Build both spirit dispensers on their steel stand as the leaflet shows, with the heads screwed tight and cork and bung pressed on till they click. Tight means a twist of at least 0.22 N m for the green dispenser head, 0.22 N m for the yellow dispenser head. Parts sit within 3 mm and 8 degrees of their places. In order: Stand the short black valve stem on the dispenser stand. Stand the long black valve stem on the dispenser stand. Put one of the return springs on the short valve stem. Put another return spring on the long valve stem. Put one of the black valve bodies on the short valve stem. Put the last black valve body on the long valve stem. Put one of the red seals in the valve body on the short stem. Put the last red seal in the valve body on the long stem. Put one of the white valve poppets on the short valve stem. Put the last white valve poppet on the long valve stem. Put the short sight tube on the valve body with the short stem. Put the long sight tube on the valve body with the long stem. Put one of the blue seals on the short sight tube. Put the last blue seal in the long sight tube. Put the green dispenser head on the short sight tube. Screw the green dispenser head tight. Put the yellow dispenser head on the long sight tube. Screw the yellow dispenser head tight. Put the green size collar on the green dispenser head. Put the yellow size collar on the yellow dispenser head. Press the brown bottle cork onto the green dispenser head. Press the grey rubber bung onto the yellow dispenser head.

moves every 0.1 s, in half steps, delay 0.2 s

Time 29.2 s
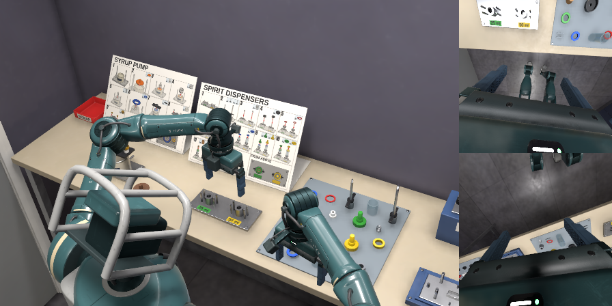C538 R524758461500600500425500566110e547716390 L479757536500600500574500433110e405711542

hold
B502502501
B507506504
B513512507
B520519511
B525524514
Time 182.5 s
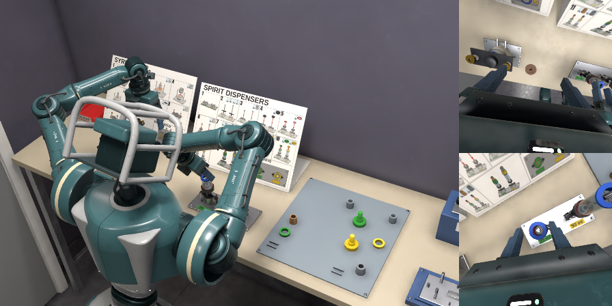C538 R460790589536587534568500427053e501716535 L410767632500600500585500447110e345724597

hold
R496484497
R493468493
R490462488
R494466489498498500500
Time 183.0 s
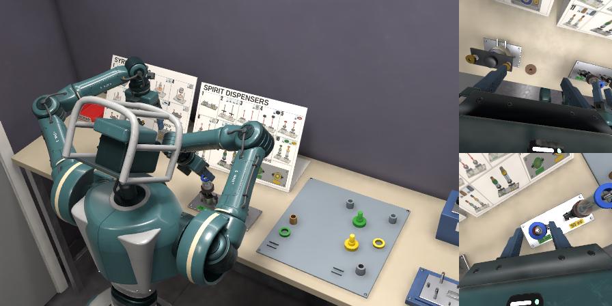C538 R459788589536587534568500427053e501716535 L410767632500600500585500447110e345724597

R516480499496488501500
R545500511495480503500
R569512522493474507500
R582514527493468507500
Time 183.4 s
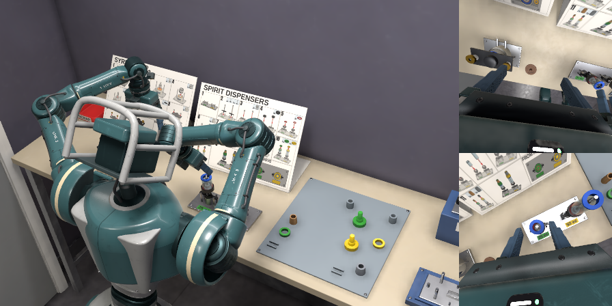C538 R460781587535587535571499430053e504712532 L410767632500600500585500447110e345724597

R587516521493466507500
R589516514491466504503
R589516503489466502500
R591518496490466500500e559520449
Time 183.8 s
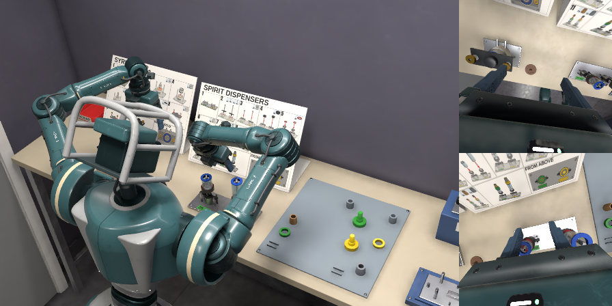C538 R477784592522590536585500448053e520718524 L410767632500600500585500447110e345724597

R593520486488466500500
R591518481488466500500
R592520480490464498500
R592520478490464498500
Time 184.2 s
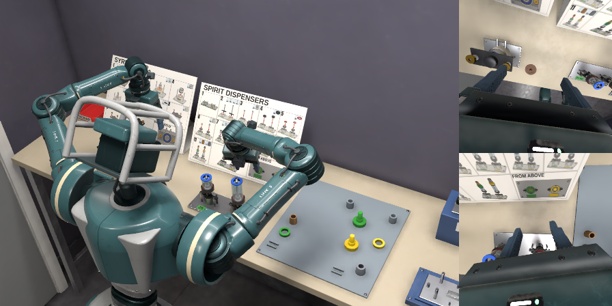C538 R497788591512594533596497471056e534723513 L410767632500600500585500447110e345724597

R592520478488466498500
R592520478488466498500
R594518478488466500500
R594518478488466500500
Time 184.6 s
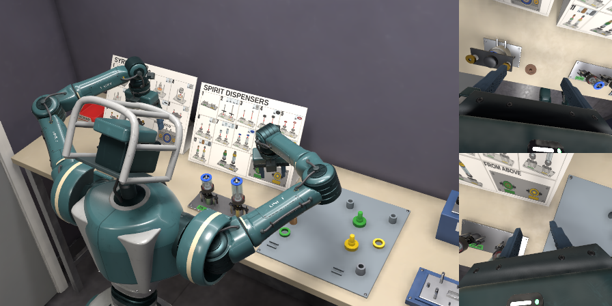C538 R517792587505596528600495498056e542729502 L410767632500600500585500447110e345724597

R592518478488466498500
R592520478488466498500
R594520478490466498500
R595518476490466498500e502512502
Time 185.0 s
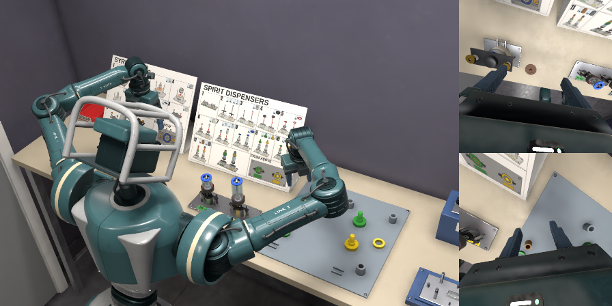C538 R538796582499598520597496524056e546734496 L410767632500600500585500447110e345724597

R589518471488464498500
R584518466488464498500
R580518457490466498500
R578518448491466496500
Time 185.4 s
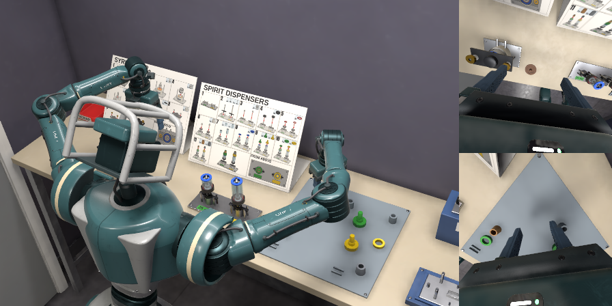C538 R558801576496599511587498548056e547738496 L410766632500600500585500447110e345724597

R571518441491466492500
R562516437491468492500
R545512448495476495500
R527508465497484495500
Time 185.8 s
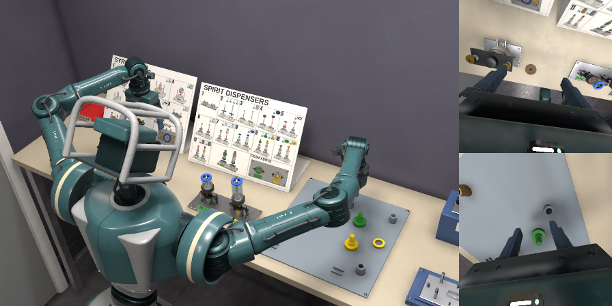C538 R575805565497600503572500569056e548741494 L410767632500600500585500447110e345724597

R512504482498492498500
hold
hold
hold
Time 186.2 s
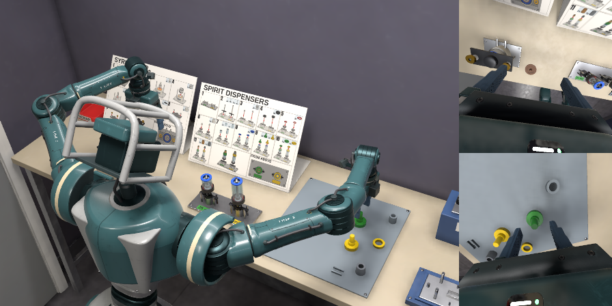C538 R582807557500600500562500578056e549742489 L410767632500600500585500447110e345724597

hold
R498516502
R498532502
R496542501498498500500
R498544502
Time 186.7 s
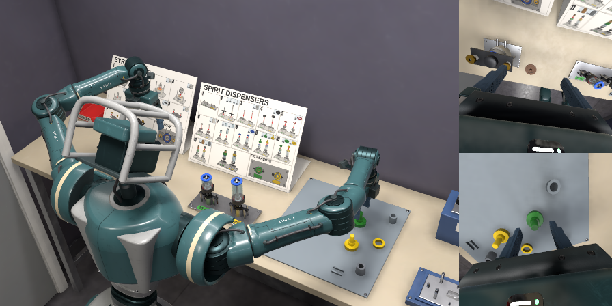C538 R582809557500600500562500578056e549743489 L410767632500600500585500447110e345724597

R498542500
R500532500
R500516500
hold
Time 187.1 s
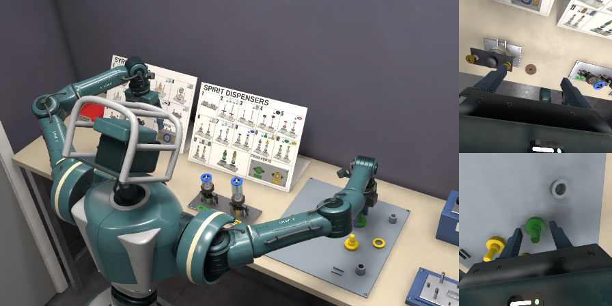C538 R581818557500600499562501579056e549747491 L410767632500600500585500447110e345724597

hold
R500500500500500500480
hold
hold
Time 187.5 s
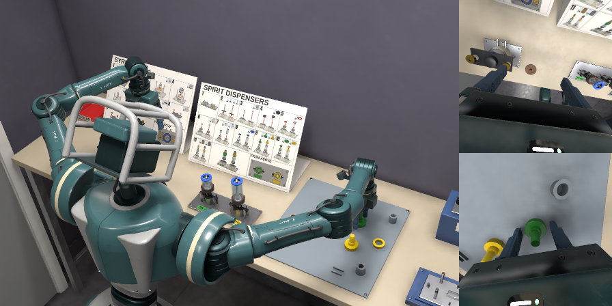C538 R581819557500600500562500579054e549748491 L410767632500600500585500447110e345724597

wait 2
R500500500500500500494
R498492500
R498476502
R482464507500494500500
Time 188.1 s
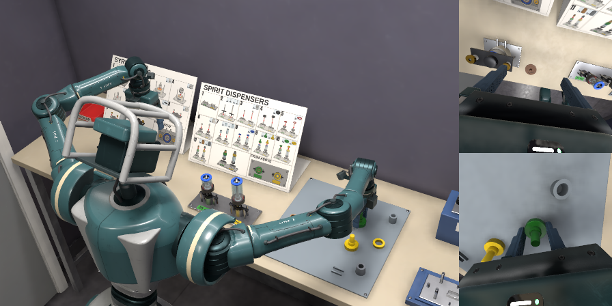C538 R581819557500600499562500579041e549748491 L410767632500600500585500447110e345724597

R456462514500482500500e502472492
R435468522500472500500
R420474525500466502500
R413478528500464502500
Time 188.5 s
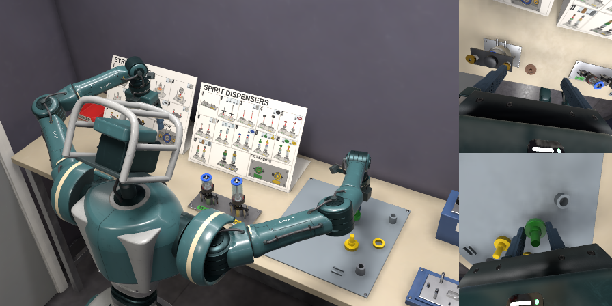C538 R575812559500600500554500584041e549744490 L410767632500600500585500447110e345724597

R413478529500464502500
R413478529500464500500
R413480528500464500500
R413480528500462502500e489484526
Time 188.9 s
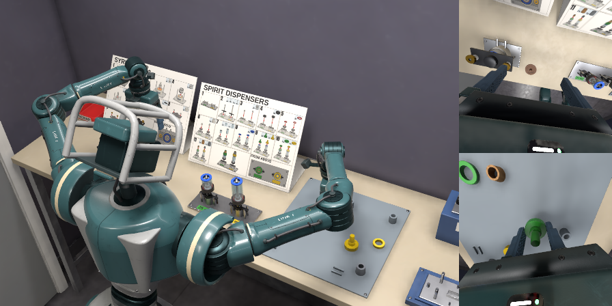C538 R556807565500600500529500596041e549740491 L410767632500600500585500447110e345724597

R413478529500462502500e486482532
R413478529500464502500e485488536
R413478528500464502500e483488535
R413480528500464500500e477484542
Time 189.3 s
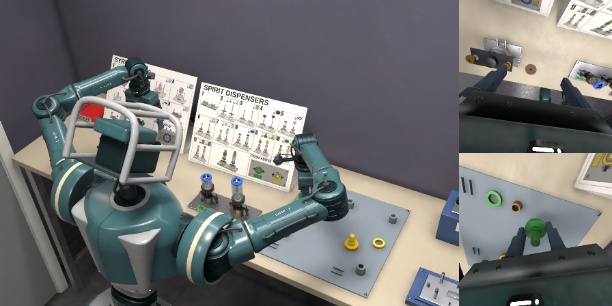C538 R536802572500600500501500600041e546737497 L410767632500600500585500447110e345724597

R413480529500464500500
R413480529500464500500
R413478528500464502500
R413478528500464502500
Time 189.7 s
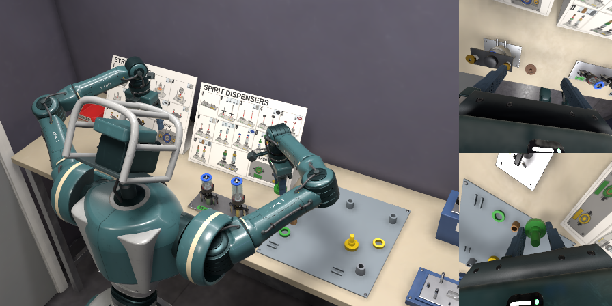C538 R517798578500600499473501596041e542734506 L410767632500600500585500447110e345724597

R413478529502464500500
R415480530502464500500
R415478528500464500500
R413480528500464500500
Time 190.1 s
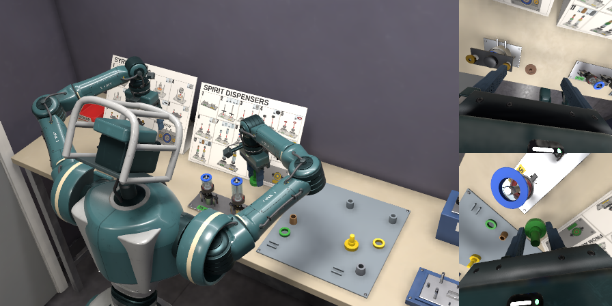C538 R498793584500600500448500585041e534732516 L410767632499600500585500447110e345724597

R413478529500462500500
R413480528500462500500e440488545
R413480528500464502500
R426482524500470502500
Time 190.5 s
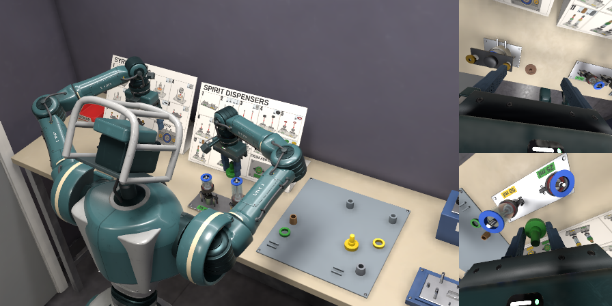C538 R479788590500600499426501567041e523731527 L410767632499600500585500447110e345724597

R445486518502478500500
R469492510502486500500
R487496506
R498500502
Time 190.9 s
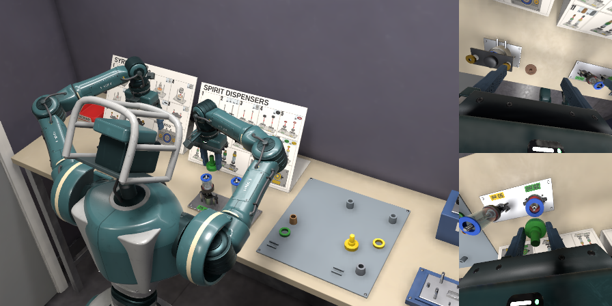C538 R464785595500600500414500550041e511729535 L410767632500600500585500447110e345724597

hold
hold
hold
R493500486
R485500473
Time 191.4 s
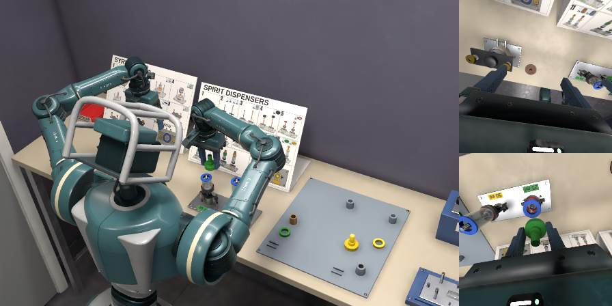C538 R463785595500600500413500549041e510729536 L410767632500600500585500447110e345724597

R484502468
R485504473
R491504482498500502500
R496504491
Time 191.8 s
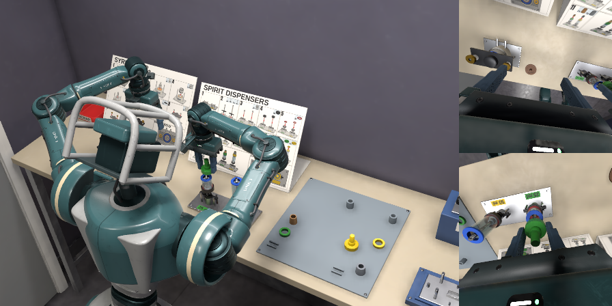C538 R460785590500600500413500550041e512729534 L410767632500600500585500447110e345724597

R499506496
R498508500
R500510500
R500510500
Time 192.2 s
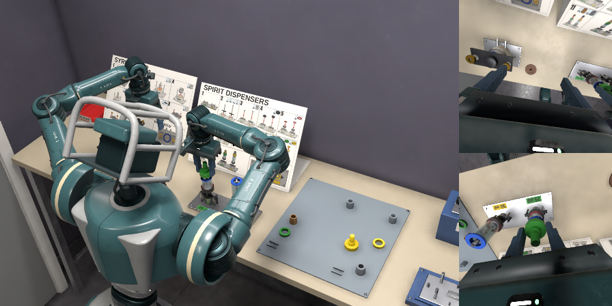C538 R460786588499600499413500549041e513729534 L410767632500600500585500447110e345724597

R500508500
hold
R500504500
R500506500
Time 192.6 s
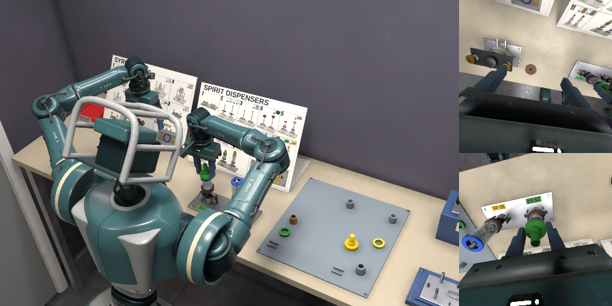C538 R459788588499600499413500550041e513730534 L410767632500600500585500447110e345724597

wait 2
R500506500500544500500
R500506500500586500500
R500506500500602500500e496484497
R500506500500604500500
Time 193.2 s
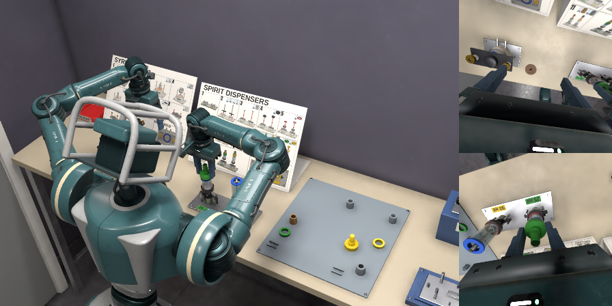C538 R459788588499600499420500560041e513730534 L410767632500600500585500447110e345724597

R500506500500604500500
R500506500500604500500
R500506500500606500500
R502506500500606500500e492480498
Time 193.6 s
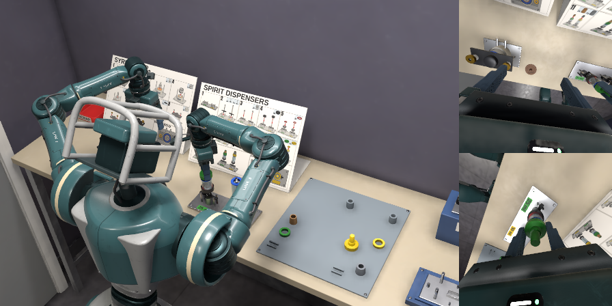C538 R459788588499600500485500599041e512726534 L410767632500600500585500447110e345724597

R502506500498604500500
R502506500498604500500
R502506500500604498500
R502506498498604498500
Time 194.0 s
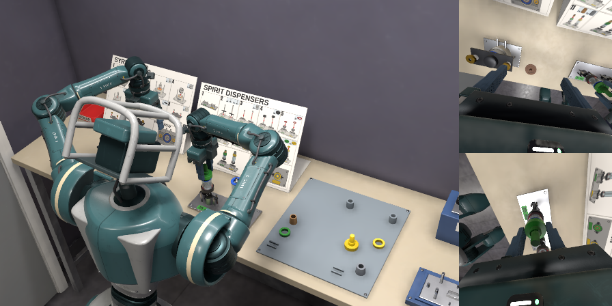C538 R459788588499600500559501581041e510722533 L410766632500600500585500447110e345724597

R502506500498606500500
R502506500498606498500e486476497
R502506498498604498500
R502506498500604498500
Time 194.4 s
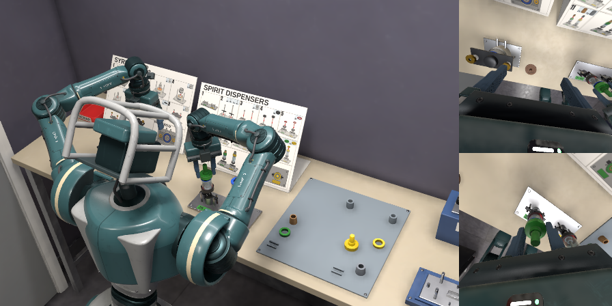C538 R459789588499600500599501516041e509719533 L410767632500600500585500447110e345724597

R502506498498604498500
R502504500498604500500
R502504498498606500500e476474495
R502504498498606498500
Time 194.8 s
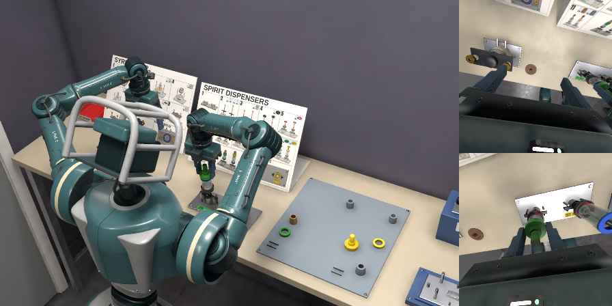C538 R459789588499600500581501442041e506714532 L410767632500600500585500447110e345724597

R502504498498604498500
R502504498498604500500
R500504498498604500500
R500504498498598500500
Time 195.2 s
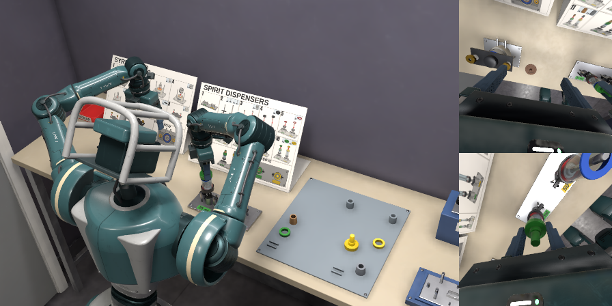C538 R459789588499600500516500401041e501708530 L410767632500600500585500447110e345724597

R500504500498562500500
R500504500498522500500
hold
hold
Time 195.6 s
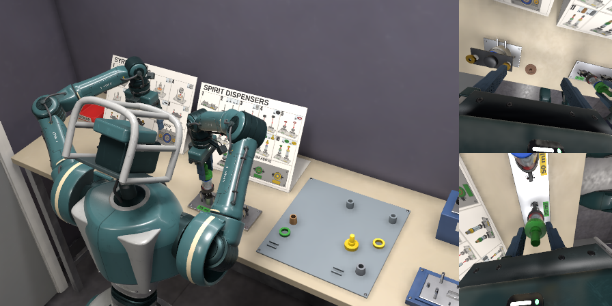C538 R459789588499600500453500412041e497704529 L410767632500600500585500447110e345724597

R500504498500500500512
hold
hold
hold
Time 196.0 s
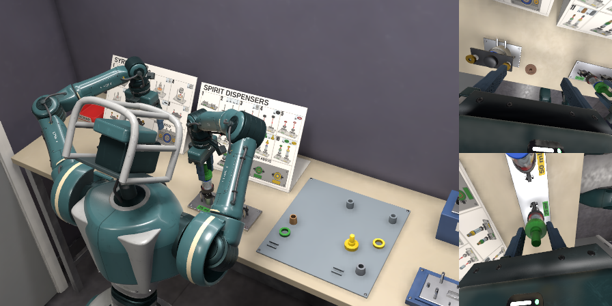C538 R459789588499600500452499412048e497704529 L410767632500600500585500447110e345724597

R500500500500476500500
R500500500500432500500
R500500500500402500500
R502500500500392500500
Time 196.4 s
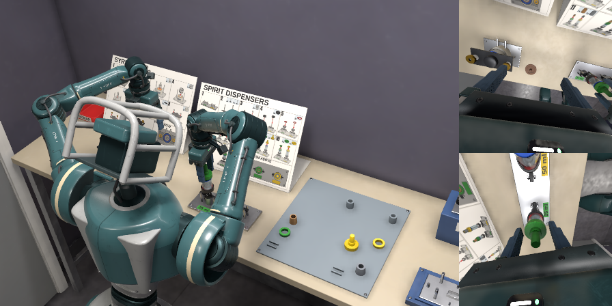C538 R459789588499600500465499406053e497704530 L410767632500600500585500447110e345724597

R500500500500390500500
R500500502500390500500
R500502500500390500500
R500502500500390500500
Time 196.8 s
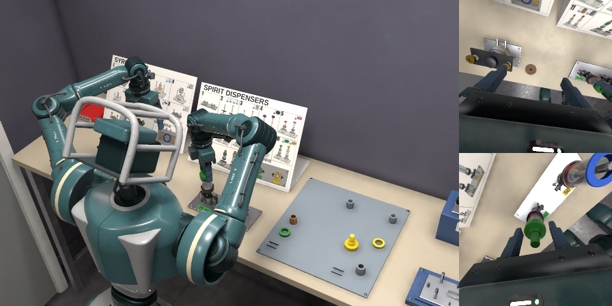C538 R459789588499600499545500411053e503710531 L410767632500600500585500447110e345724597

R500500500502390502500
R500500500502392502500e514518503
R500500500500392500500
R498500500500390500500
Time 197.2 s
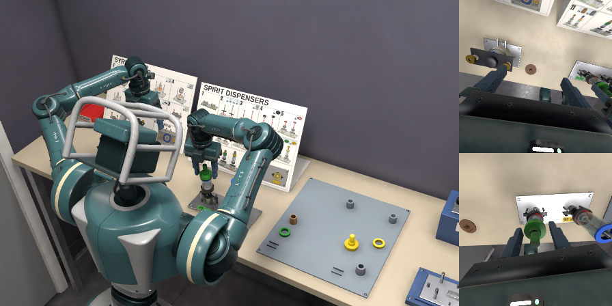C538 R460789588499600500596501473053e507716532 L410767632500600500585500447110e345724597

R498502500500390500500
R500500500500390500500
R500500500500390500500
R500500500500390502500
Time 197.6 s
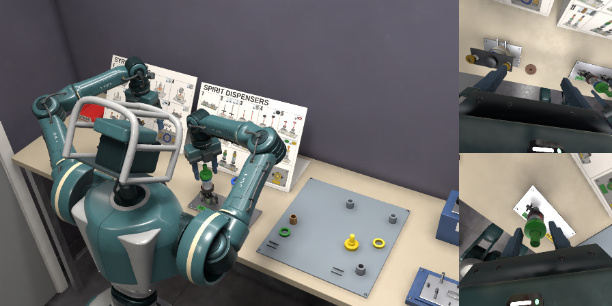C538 R459789588500600499585501553053e510721533 L410767632500600500585500447110e345724597

R500500500500390502500
R500500500500392500500e506514501
R500500500502392500500
R500500500500390500500
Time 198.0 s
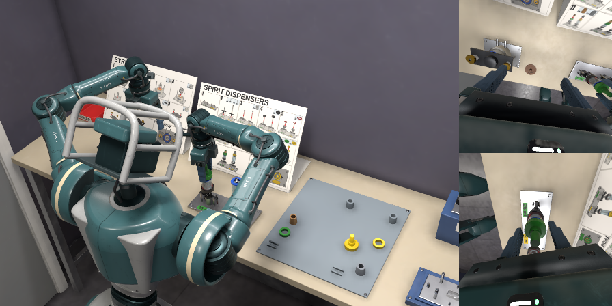C538 R460789588499600499518501598053e512726534 L410767632500600500585500447110e345724597

R500500500500390500500
R498502500500390502500
R500500500500390500500e502512502
R500500500500390500500
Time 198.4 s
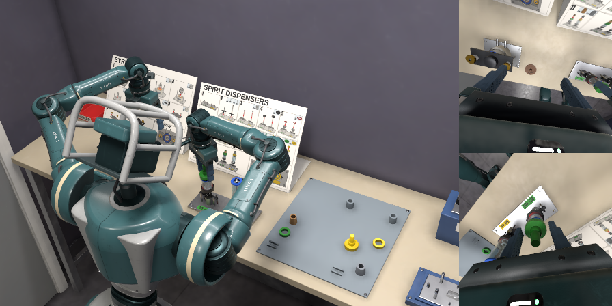C538 R459789588499600500439500579053e513729534 L410767632500600500585500447110e345724597

R500500500500390500500
R500500500500392500500
R500500500500392500500
R500500500500390500500e502508500
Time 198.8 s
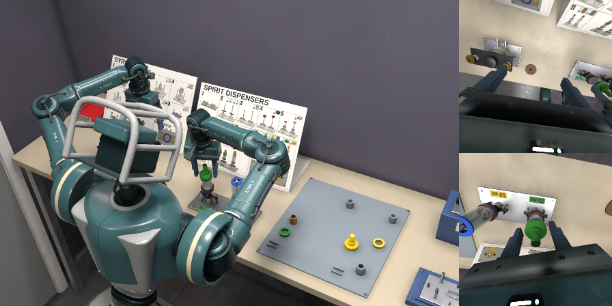C538 R459789588499600500400499508053e513732535 L410767632500600500585500447110e345724597

R500500500500414500500
R500500500500460500500
R500500500500490500500
hold
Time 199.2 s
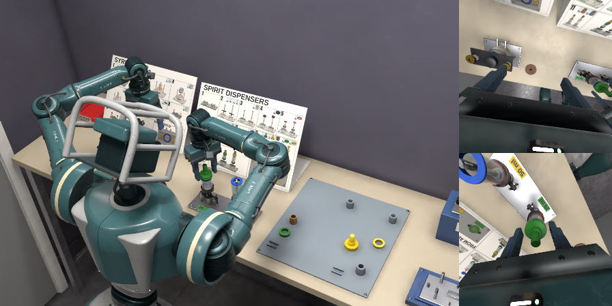C538 R459789588499600500418499443053e514734535 L410767632500600500585500447110e345724597

hold
R500500500500500500484
hold
hold
hold
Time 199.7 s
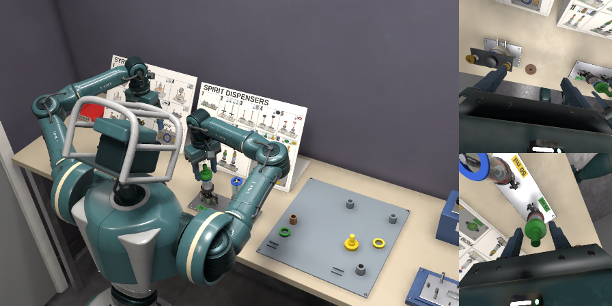C538 R459789588499600500419499442050e514734535 L410767632500600500585500447110e345724597

hold
R500500500500500500494
R500500500500526500500
R500500500500568500500
R500500500500596500500
